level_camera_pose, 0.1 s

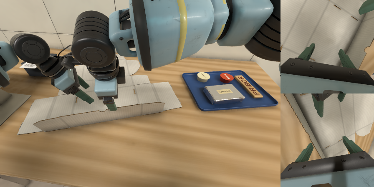R -88 289 296, -4 94 34, -9 -34 93, 98. L -199 337 342, 38 91 16, 45 -3 -89, 80. Base. Head -10 45. Camera 1203, 0 71 71, 100 0 0
R478572324496594534491466593098 L450584336538591516545497411080 B500500500 E500500

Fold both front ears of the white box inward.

R482569321500595530518471594098 L445579329526595518573493432080
